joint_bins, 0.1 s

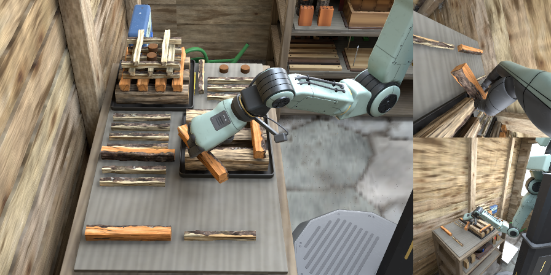R joints -64 6 113 -23 -77 -15, 391 434 129, 46 -19 -87, 40 92 1, 13, tips 19 33 148, 21 77 150, 9 54 76, -14 51 67. Torso joints 712. Base. Camera -137 1154 1015, 42 -59 -69, -81 -59 1

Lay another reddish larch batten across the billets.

128 123 134 118 121 138 0 128 128 128 128 128 128 128 128 128 128 128 128 128 128 128 128
